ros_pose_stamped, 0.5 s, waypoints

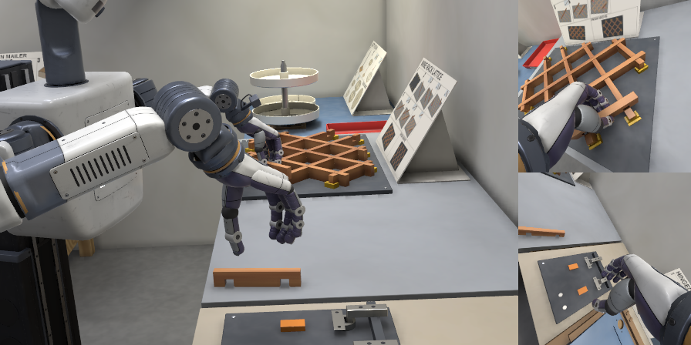R 501 -261 224, 0 0 -100, 57 82 0, 50, tips 15 14 125, 21 79 126, 4 79 125, -12 80 122, -27 82 109. L 242 578 62, 13 -22 -97, -56 -82 11, 10, tips 17 -35 125, 23 -61 125, 4 -60 123, -13 -68 122, -28 -71 110. Base. Camera 806 -1104 598, -32 90 -30, 95 31 -6
right_pose: {position: {x: 0.5014, y: -0.2611, z: 0.2241}, orientation: {x: -0.298, y: -0.955, z: -0.002, w: 0.000}}
right_gripper: {position: 0.0500}
right_thumb: {thumb_x: 0.0152, thumb_y: 0.0141, thumb_z: 0.1248}
right_index: {index_x: 0.0212, index_y: 0.0791, index_z: 0.1257}
right_middle: {middle_x: 0.0040, middle_y: 0.0792, middle_z: 0.1254}
right_ring: {ring_x: -0.0125, ring_y: 0.0803, ring_z: 0.1219}
right_little: {little_x: -0.0274, little_y: 0.0820, little_z: 0.1095}
left_pose: {position: {x: 0.2420, y: 0.5775, z: 0.0619}, orientation: {x: 0.950, y: -0.284, z: 0.095, w: 0.085}}
left_gripper: {position: 0.0102}
left_thumb: {thumb_x: 0.0170, thumb_y: -0.0354, thumb_z: 0.1254}
left_index: {index_x: 0.0228, index_y: -0.0613, index_z: 0.1247}
left_middle: {middle_x: 0.0044, middle_y: -0.0600, middle_z: 0.1231}
left_ring: {ring_x: -0.0126, ring_y: -0.0684, ring_z: 0.1217}
left_little: {little_x: -0.0277, little_y: -0.0707, little_z: 0.1097}
base: {forward: 0.0000, left: 0.0000, turn_left: 0.000}

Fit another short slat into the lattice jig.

right_pose: {position: {x: 0.5011, y: -0.2614, z: 0.2242}, orientation: {x: -0.299, y: -0.954, z: -0.001, w: 0.000}}
right_gripper: {position: 0.0504}
right_thumb: {thumb_x: 0.0151, thumb_y: 0.0143, thumb_z: 0.1248}
right_index: {index_x: 0.0213, index_y: 0.0794, index_z: 0.1257}
right_middle: {middle_x: 0.0042, middle_y: 0.0796, middle_z: 0.1255}
right_ring: {ring_x: -0.0125, ring_y: 0.0810, ring_z: 0.1219}
right_little: {little_x: -0.0273, little_y: 0.0820, little_z: 0.1095}
left_pose: {position: {x: 0.2420, y: 0.5774, z: 0.0491}, orientation: {x: 0.952, y: -0.280, z: 0.096, w: 0.085}}
left_gripper: {position: 0.0000}
left_thumb: {thumb_x: 0.0179, thumb_y: -0.0592, thumb_z: 0.1161}
left_index: {index_x: 0.0214, index_y: -0.0496, index_z: 0.1205}
left_middle: {middle_x: 0.0047, middle_y: -0.0500, middle_z: 0.1182}
left_ring: {ring_x: -0.0126, ring_y: -0.0693, ring_z: 0.1217}
left_little: {little_x: -0.0276, little_y: -0.0705, little_z: 0.1097}
